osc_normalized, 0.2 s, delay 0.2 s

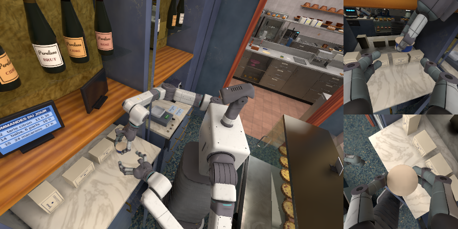R 531 154 1278, 35 33 -87, 68 -73 0, 48, tips 0 -31 145, 12 32 146, -12 37 147. L 462 208 1279, 78 -56 -28, -58 -81 0, 86, tips 0 52 145, 12 -50 146, -12 -50 146. Camera 292 635 2013, 0 -75 -66, -98 -13 15

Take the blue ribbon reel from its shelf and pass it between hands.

[0.000, 0.000, 0.000, 0.000, 0.000, 0.000, 0.48, 0.000, 0.000, 0.000, 0.000, 0.000, 0.000, 0.000, 0.000, 0.000, 0.131, -0.119, -0.007, 0.000, 0.000, 0.000, -0.37, 0.000, 0.000, 0.000, 0.000, 0.000, 0.000, 0.000, 0.000, 0.000]
